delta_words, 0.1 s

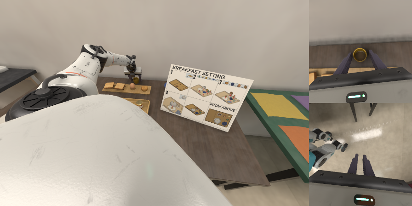R 406 358 -271, 0 100 -1, 88 0 -47, 18. L -164 519 795, 1 87 50, 100 0 -1, 68. Base. Head 54 46. Camera 1367, 0 72 70, 100 0 0

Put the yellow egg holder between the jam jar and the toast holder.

L right 0 close 4 B500500500
